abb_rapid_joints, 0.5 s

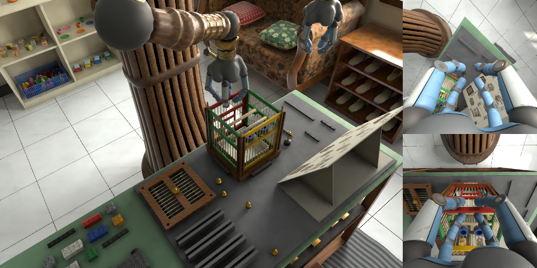R joints 18 90 -123 130 67 -66 72, 391 -1 246, 1 -1 -100, 71 71 0, 37, tips 0 -29 179, 28 0 179, 0 28 179, -28 0 179. L joints 84 72 -99 135 70 -97 -44, 459 363 341, 0 0 -100, 9 100 0, 36, tips 0 28 179, 28 0 179, 0 -28 179, -28 1 178. Torso joints 541. Base. Camera 1054 -528 973, -58 35 -73, 58 81 -7
T_ROB_R: MoveAbsJ [18.4,89.8,-122.7,130.0,66.9,-66.1,71.9], vmax, fine, tool0;
T_ROB_R: g_MoveTo 36.8;
T_ROB_R: Set_thumb [0.0,-28.6,178.8];
T_ROB_R: Set_index [28.0,0.2,178.5];
T_ROB_R: Set_middle [0.2,27.8,178.7];
T_ROB_R: Set_ring [-28.1,0.1,178.8];
T_ROB_L: MoveAbsJ [84.0,71.5,-99.1,134.9,70.2,-96.5,-43.8], vmax, fine, tool0;
T_ROB_L: g_MoveTo 36.3;
T_ROB_L: Set_thumb [0.0,28.3,179.1];
T_ROB_L: Set_index [27.8,-0.1,178.8];
T_ROB_L: Set_middle [0.3,-27.7,178.7];
T_ROB_L: Set_ring [-27.7,0.5,178.2];
Set_torso [541.0];
Set_base [0.0,0.0,0.0];

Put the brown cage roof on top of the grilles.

T_ROB_R: MoveAbsJ [19.9,91.7,-120.8,131.8,69.1,-66.9,71.2], vmax, fine, tool0;
T_ROB_R: g_MoveTo 35.9;
T_ROB_R: Set_thumb [0.0,-27.6,178.7];
T_ROB_R: Set_index [28.5,-0.1,178.4];
T_ROB_R: Set_middle [0.2,28.1,178.6];
T_ROB_R: Set_ring [-28.2,-0.1,178.5];
T_ROB_L: g_MoveTo 35.7;
T_ROB_L: Set_index [27.7,-0.7,178.3];
T_ROB_L: Set_middle [0.9,-28.0,177.9];
T_ROB_L: Set_ring [-28.4,0.1,178.5];
Set_base [0.0,-0.2,0.0];
